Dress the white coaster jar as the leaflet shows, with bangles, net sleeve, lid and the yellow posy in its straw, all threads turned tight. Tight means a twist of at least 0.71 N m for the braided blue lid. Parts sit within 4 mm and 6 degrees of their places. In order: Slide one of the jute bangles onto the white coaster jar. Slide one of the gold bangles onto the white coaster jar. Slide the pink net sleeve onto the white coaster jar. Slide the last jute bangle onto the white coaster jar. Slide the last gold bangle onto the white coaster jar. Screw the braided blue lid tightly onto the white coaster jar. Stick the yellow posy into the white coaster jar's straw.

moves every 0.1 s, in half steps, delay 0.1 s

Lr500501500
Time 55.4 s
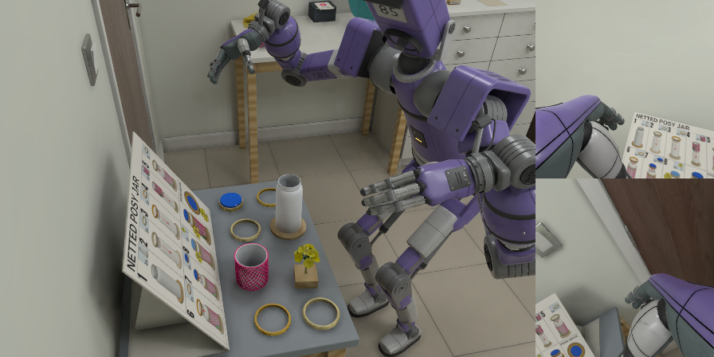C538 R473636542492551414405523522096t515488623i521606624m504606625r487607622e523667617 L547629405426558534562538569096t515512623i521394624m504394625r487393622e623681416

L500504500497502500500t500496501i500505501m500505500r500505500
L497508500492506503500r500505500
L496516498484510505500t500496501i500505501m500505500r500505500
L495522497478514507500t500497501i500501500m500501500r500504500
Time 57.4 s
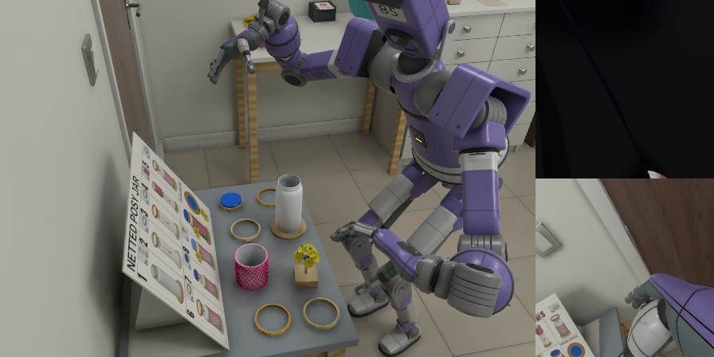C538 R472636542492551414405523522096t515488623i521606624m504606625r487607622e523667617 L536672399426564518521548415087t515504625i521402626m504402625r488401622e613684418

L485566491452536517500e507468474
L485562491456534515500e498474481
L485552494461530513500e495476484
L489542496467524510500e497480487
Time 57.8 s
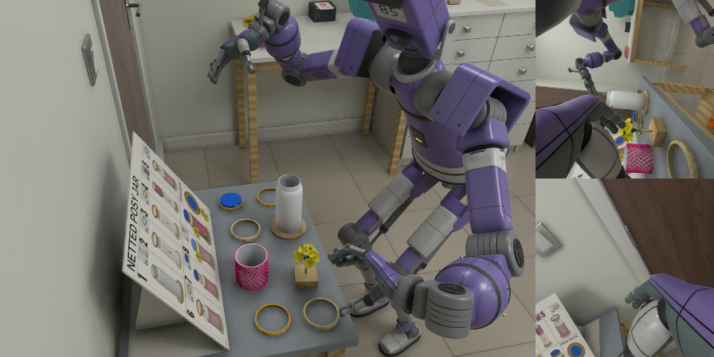C538 R473636542492551414405523522096t515488623i521606624m504606625r487607622e523667617 L533685397423562517494519402087t515504625i521402626m504402625r488401622e613678414

L493530498476518509500e498488491
L494520499484512505500e496494495
L496510501490506503500
L497504500
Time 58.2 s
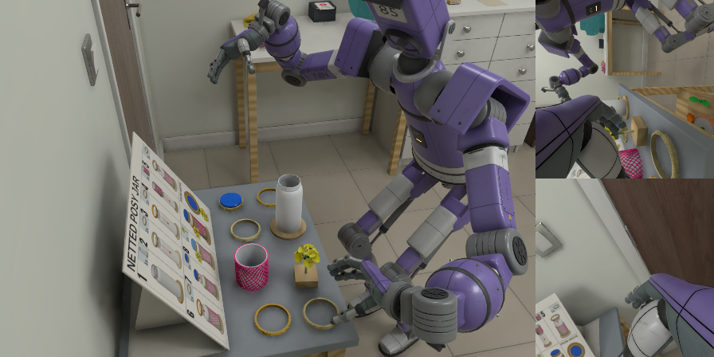C538 R473636542492551414405523522096t515488623i521606624m504606625r487607622e523667617 L531689397422560516484505402087t515504625i521402626m504402625r488401622e613676413

hold
hold
L498502501m500501500
L492510503t500498500i500501500r500502500
L487520506t500490501i500505501m500503500
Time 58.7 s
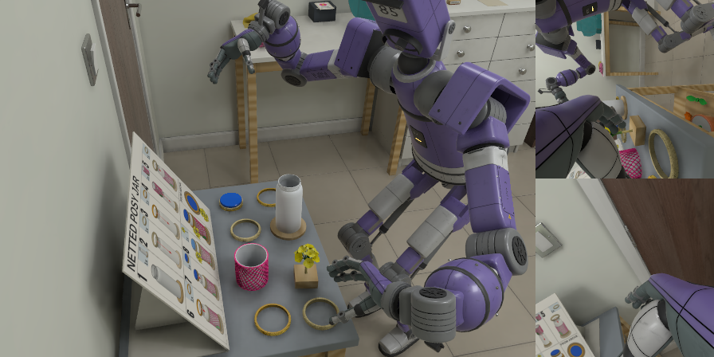C538 R473636542492551414405523522096t515488623i521606624m504606625r487607622e523667617 L531690397422560516484505401087t515504625i521402626m504402625r488401622e612677413

L481532508503502500500t500498500i500501500m500501500
L479538509t500491501i500505501m500504500
L483536508t500504499i500499499m499500500
L489528506m500499500
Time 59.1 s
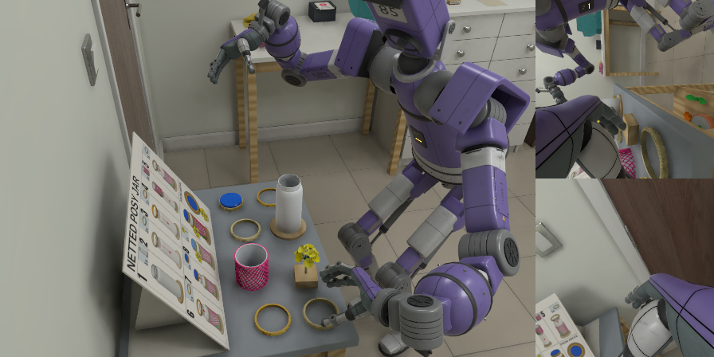C538 R473636542492551414405523522096t515488623i521606624m504606625r487607622e523667617 L527697398422560518483506402076t515497625i521406626m504405625r488403622e609679415

L494524502
L497522500
L500522500
L500520500
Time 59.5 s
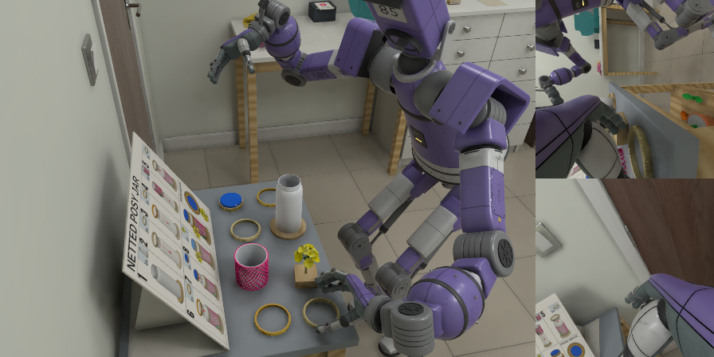C538 R473636542492551414405523522096t515488623i521606624m504606625r487607622e523667617 L526702399422560517483506402083t515502624i521404625m504404625r488403622e608680416

L500512500
hold
hold
L500500500
L500496500t502496500i501504500m500503500r500503500
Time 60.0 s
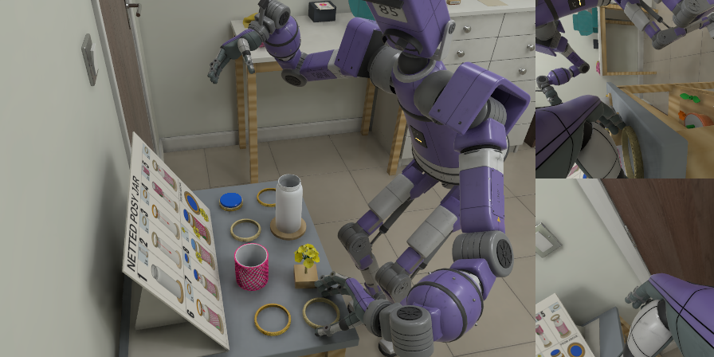C538 R473636542492551414405523522096t515488623i521606624m504606625r487607622e523667617 L526704399422560517483506402083t513502624i520404625m504404625r488403622e608681416

Lt502494500i501506500m500505500r500505500
Li500506500m500505500r500505500
Lt501498500i500502500m500501500r500505500
Lt500496501i500503501m500501500r500507500
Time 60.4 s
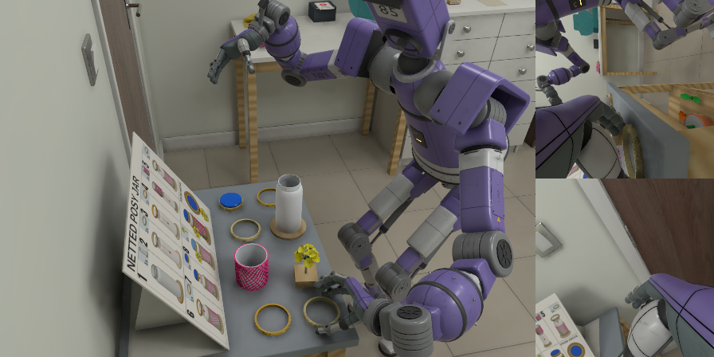C538 R473636542492551414405523522096t515488623i521606624m504606625r487607622e523667617 L526703399422560517483506402074t515497624i521409625m504408625r488408622e608681416

Lr500505500
Lt500495500i500504500r500504500
hold
Lt500497500
L500496500
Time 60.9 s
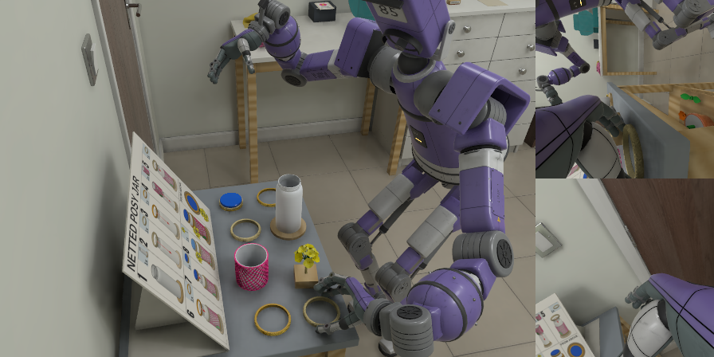C538 R473636542492551414405523522096t515488623i521606624m504606625r487607622e523667617 L526703399422560517483506402072t515496624i521410625m504409625r488415622e608681416

L502482499
L503462498
L506436498t501497500
L508414501
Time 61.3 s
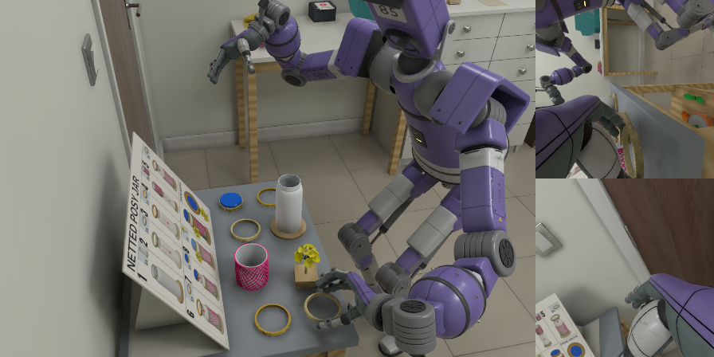C538 R473636542492551414405523522096t515488623i521606624m504606625r487607622e523667617 L527695398422560517483506402072t515496624i521410625m504409625r488415622e609679414

L506396518
L503390539t500497500
L492398565500500500500t500498500i500502500e504486492
L482412583e496492495
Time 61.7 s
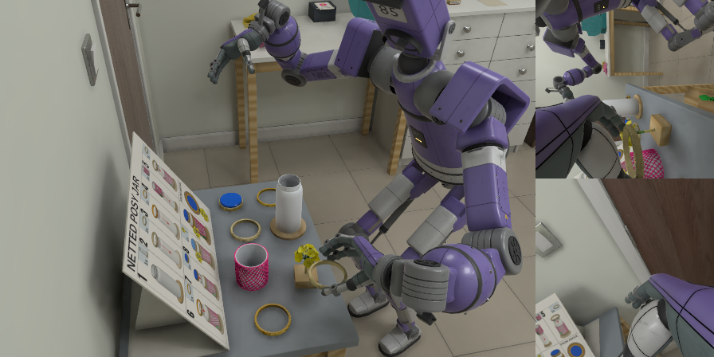C538 R473636542492551414405523522096t515488623i521606624m504606625r487607622e523667617 L527673406422560517483505402071t515496624i521410625m504409625r488415622e610675412

L476430598t500499500
L470446608
L468460614
L466476618
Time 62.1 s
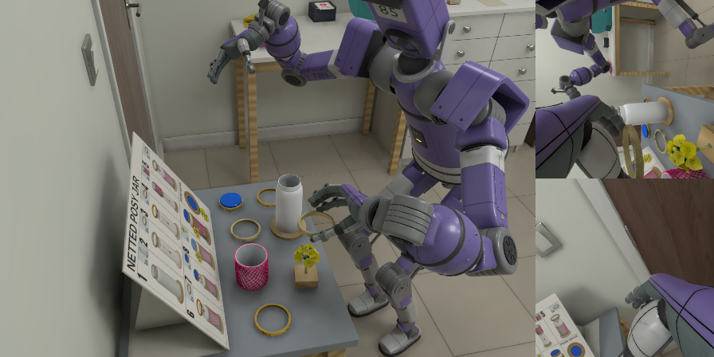C538 R473636542492551414405523522096t515488623i521606624m504606625r487607622e523667617 L521661428422561516483505402071t515496624i521410625m504409625r488415622e605676413

L466488621i500501500
L466498618
L470508610
L476514595
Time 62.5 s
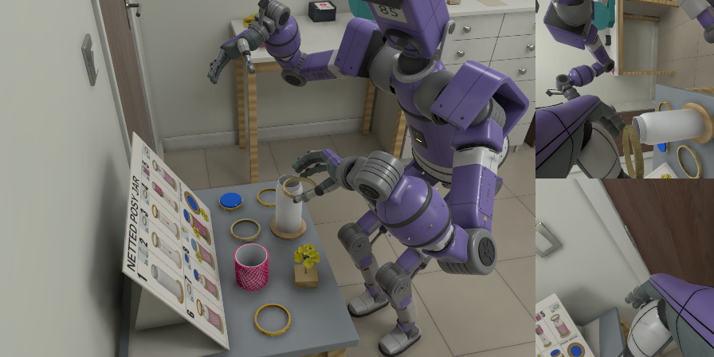C538 R473636542492551414405523522096t515488623i521606624m504606625r487607622e523667617 L514660453422561516483505402071t515496624i521410625m504409625r488415622e597679417

L481512573
L487506548
L493502523
hold
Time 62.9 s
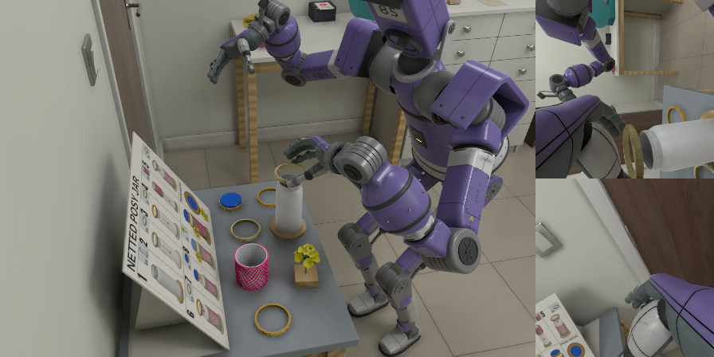C538 R473636542492551414405523522096t515488623i521606624m504606625r487607622e523667617 L511662465422560517483506402071t515496624i521410625m504409625r488415622e592682421

hold
hold
hold
L500514497498500501500
L499526496
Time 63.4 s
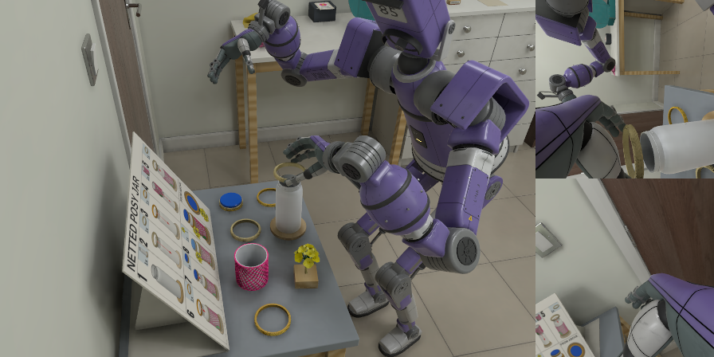C538 R473636542492551414405523522096t515488623i521606624m504606625r487607622e523667617 L511662465422560517483505402071t515496624i521410625m504409625r488415622e593682421

L499536496
L499538498
L500534500
L500532500
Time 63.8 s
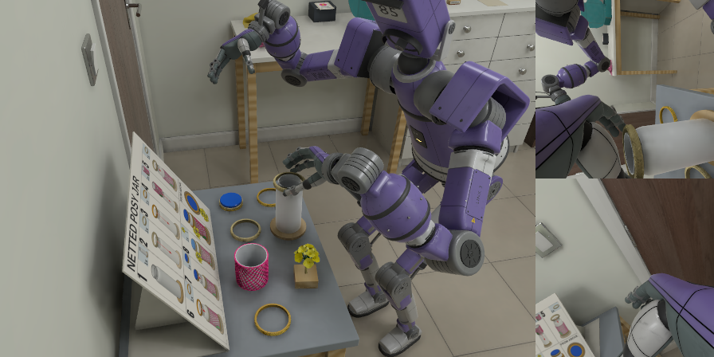C538 R473636542492551414405523522096t515488623i521606624m504606625r487607622e523667617 L511670464422560517483505402071t515496624i521410625m504409625r488415622e597686422

L500532500
L500538500
L500552500
L500570500
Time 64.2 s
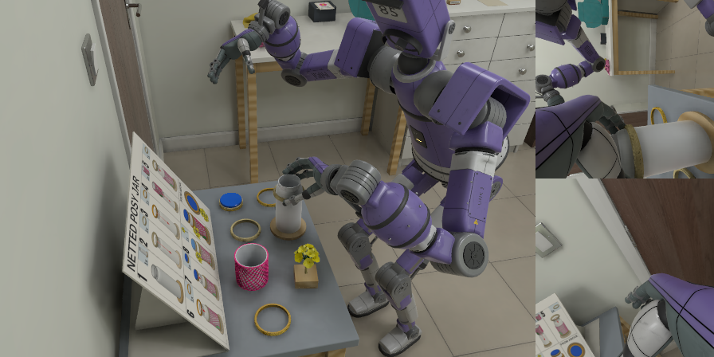C538 R473636542492551414405523522096t515488623i521606624m504606625r487607622e523667617 L511678464422560517483505402071t515496624i521410625m504409625r488415622e601689424

L502580499
L500580500
L500572500
L500556500
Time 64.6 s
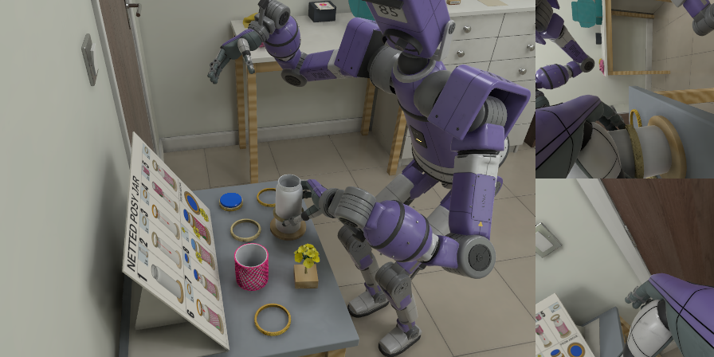C538 R473636542492551414405523522096t515488623i521606624m504606625r487607622e523667617 L511695464422560517483505402071t515496624i521410625m504409625r488415622e608695429

L500540500
L500530500t500499500
Lt500499500i500501500
L501504502t500501500i500499500m500499500r500499500
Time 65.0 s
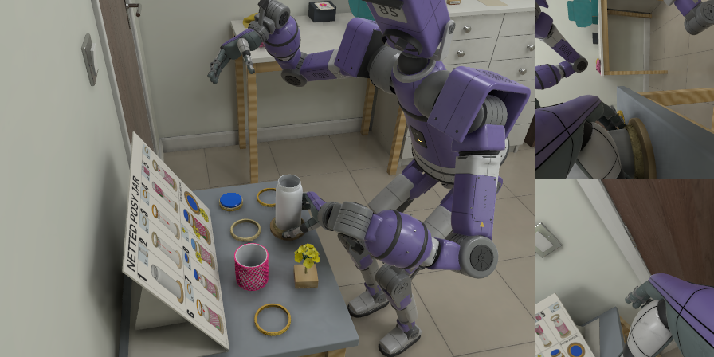C538 R473636542492551414405523522096t515488623i521606624m504606625r487607622e523667617 L511701464422560517483505402071t515496624i521410625m504409625r488415622e610696431

Lt500502500i500498500m500498500r500498500
Lt500503500i500497500m500497500r500497500
Lt500503500i500497500m500497500r500497500
Lt500506500i500493500m500494500r500493500
Lt500506500i500493500r500489500
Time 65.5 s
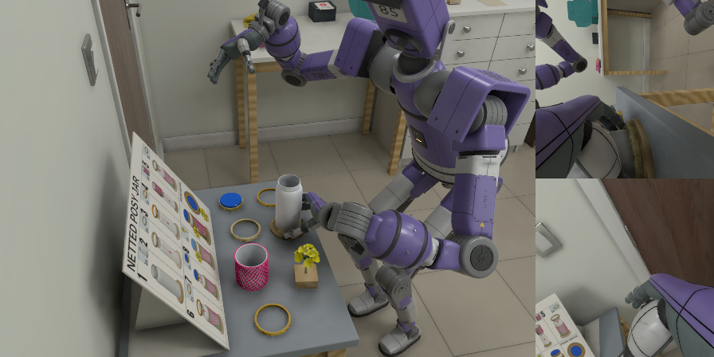C538 R473636542492551414405523522096t515488623i521606624m504606625r487607622e523667617 L511702464422560517483505402080t515500624i521406625m504405625r488410622e610696431

Li500496500m500497500r500491500
hold
hold
hold
L512488499500498500500
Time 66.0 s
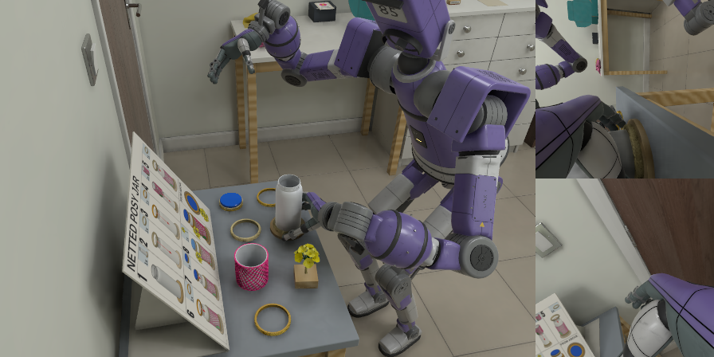C538 R473636542492551414405523522096t515488623i521606624m504606625r487607622e523667617 L511701464422560517483505402088t515505624i521401625m504402625r488401622e610696431

L528474496
L547458491500498500500
L560442483500496500500
L560430463500496500500e546472471
